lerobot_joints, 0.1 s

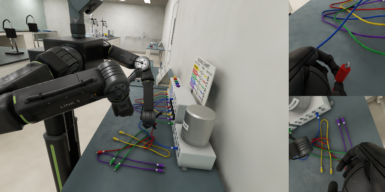R joints -39 77 50 130 119 -81 95, 315 -250 369, -24 92 -32, 43 -19 -88, 11, tips 14 23 90, 15 56 92, 5 36 63, -9 34 55, -18 33 50. L joints 83 -14 -143 69 -86 80 43, 457 54 51, 50 20 -84, 56 -82 14, 0, tips 15 -30 90, 18 -42 91, 6 -38 52, -9 -36 47, -18 -35 43. Torso joints 872. Base. Camera 394 -747 628, -2 91 -41, 99 6 9
{"right_j1.pos": -39.3, "right_j2.pos": 77.0, "right_j3.pos": 50.4, "right_j4.pos": 130.4, "right_j5.pos": 119.1, "right_j6.pos": -80.7, "right_j7.pos": 94.6, "right_grip.pos": 14, "right_thumb_x.pos": 14.3, "right_thumb_y.pos": 22.7, "right_thumb_z.pos": 90.4, "right_index_x.pos": 14.7, "right_index_y.pos": 56.1, "right_index_z.pos": 91.8, "right_middle_x.pos": 5.4, "right_middle_y.pos": 36.3, "right_middle_z.pos": 62.7, "right_ring_x.pos": -8.5, "right_ring_y.pos": 33.6, "right_ring_z.pos": 55.0, "right_little_x.pos": -18.3, "right_little_y.pos": 32.5, "right_little_z.pos": 50.4, "left_j1.pos": 82.7, "left_j2.pos": -14.0, "left_j3.pos": -142.9, "left_j4.pos": 69.2, "left_j5.pos": -85.9, "left_j6.pos": 80.1, "left_j7.pos": 42.7, "left_grip.pos": 0, "left_thumb_x.pos": 14.7, "left_thumb_y.pos": -30.5, "left_thumb_z.pos": 90.2, "left_index_x.pos": 18.3, "left_index_y.pos": -41.7, "left_index_z.pos": 91.4, "left_middle_x.pos": 5.5, "left_middle_y.pos": -37.8, "left_middle_z.pos": 52.5, "left_ring_x.pos": -8.9, "left_ring_y.pos": -36.5, "left_ring_z.pos": 46.5, "left_little_x.pos": -18.5, "left_little_y.pos": -34.9, "left_little_z.pos": 42.6, "t1.pos": 872.0, "forward.pos": 0.0, "left.pos": 0.0, "turn_left.pos": 0.0}

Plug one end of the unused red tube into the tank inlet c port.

{"right_j1.pos": -39.2, "right_j2.pos": 76.5, "right_j3.pos": 50.8, "right_j4.pos": 130.8, "right_j5.pos": 119.0, "right_j6.pos": -81.1, "right_j7.pos": 94.8, "right_grip.pos": 14, "right_thumb_x.pos": 14.2, "right_thumb_y.pos": 22.9, "right_thumb_z.pos": 89.9, "right_index_x.pos": 14.7, "right_index_y.pos": 56.2, "right_index_z.pos": 91.8, "right_middle_x.pos": 5.4, "right_middle_y.pos": 36.5, "right_middle_z.pos": 62.1, "right_ring_x.pos": -8.6, "right_ring_y.pos": 33.6, "right_ring_z.pos": 55.3, "right_little_x.pos": -17.2, "right_little_y.pos": 32.6, "right_little_z.pos": 49.9, "left_j1.pos": 82.9, "left_j2.pos": -14.0, "left_j3.pos": -142.9, "left_j4.pos": 69.8, "left_j5.pos": -85.9, "left_j6.pos": 80.2, "left_j7.pos": 43.1, "left_grip.pos": 0, "left_thumb_x.pos": 14.9, "left_thumb_y.pos": -36.4, "left_thumb_z.pos": 87.7, "left_index_x.pos": 17.5, "left_index_y.pos": -35.8, "left_index_z.pos": 87.3, "left_middle_x.pos": 5.5, "left_middle_y.pos": -37.7, "left_middle_z.pos": 52.5, "left_ring_x.pos": -9.1, "left_ring_y.pos": -36.7, "left_ring_z.pos": 46.2, "left_little_x.pos": -17.9, "left_little_y.pos": -34.1, "left_little_z.pos": 43.4, "t1.pos": 871.9, "forward.pos": 26.5, "left.pos": 0.0, "turn_left.pos": 0.0}
